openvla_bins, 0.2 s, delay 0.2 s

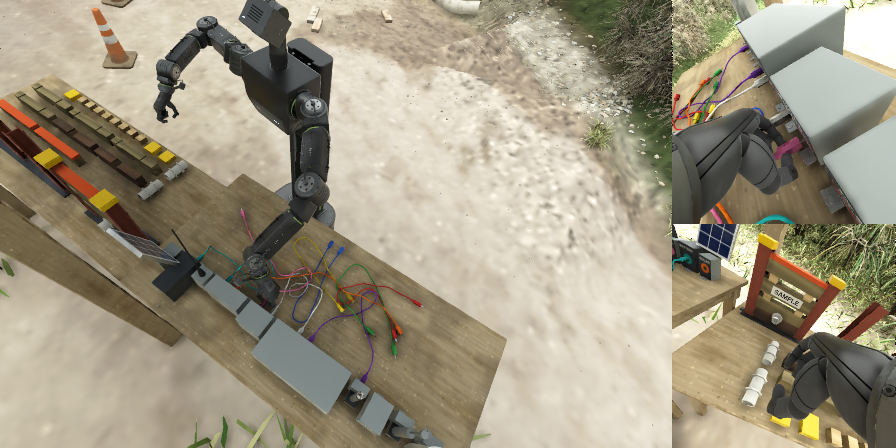R -716 -449 1391, 11 65 75, -63 63 -45, 15, tips 14 20 91, 14 59 92, 6 37 62, -8 34 56, -18 33 50. L -257 281 1150, -35 60 72, -81 -59 9, 3, tips 15 -28 89, 15 -50 91, 6 -38 53, -9 -36 47, -18 -35 43. Base. Camera 1182, 9 -52 -85

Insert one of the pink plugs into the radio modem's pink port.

128 128 128 128 128 128 48 128 128 128 128 128 128 128 128 128 128 128 128 128 128 128 130 125 130 128 128 128 0 128 128 128 128 128 128 128 128 128 128 128 128 128 128 128 128 128 128
